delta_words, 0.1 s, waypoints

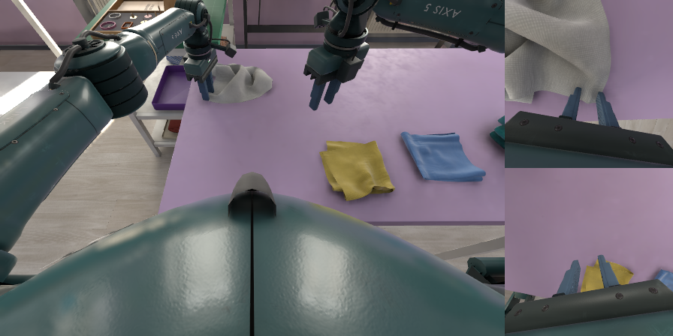R 161 318 390, 0 100 1, 87 0 50, 34. L -139 418 551, 0 100 0, -27 0 -96, 29. Base. Head 0 57. Camera 1251, 0 84 54, 100 0 0

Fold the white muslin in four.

R right 0 L down 3 tipaway 0 close 6 B500500500 E500497
